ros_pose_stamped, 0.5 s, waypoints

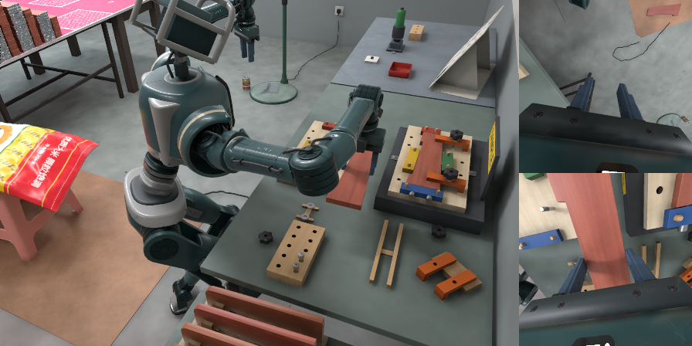R 413 -319 915, 0 0 -100, 73 -69 0, 65. L 351 379 991, 0 0 -100, -17 98 0, 41. Base. Camera -154 -1099 1605, 27 75 -60, 93 -36 -3
right_pose: {position: {x: 0.4133, y: -0.3189, z: 0.9153}, orientation: {x: 0.918, y: 0.396, z: -0.002, w: 0.001}}
right_gripper: {position: 0.0653}
left_pose: {position: {x: 0.3506, y: 0.3788, z: 0.9907}, orientation: {x: 0.087, y: -0.996, z: -0.001, w: 0.002}}
left_gripper: {position: 0.0414}
base: {forward: 0.0000, left: 0.0000, turn_left: 0.000}

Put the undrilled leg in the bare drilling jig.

right_pose: {position: {x: 0.4346, y: -0.1158, z: 0.8885}, orientation: {x: 0.922, y: 0.387, z: 0.003, w: -0.005}}
right_gripper: {position: 0.0556}
left_pose: {position: {x: 0.3506, y: 0.3791, z: 0.9905}, orientation: {x: 0.087, y: -0.996, z: -0.001, w: 0.002}}
base: {forward: 0.0000, left: 0.0001, turn_left: 0.000}
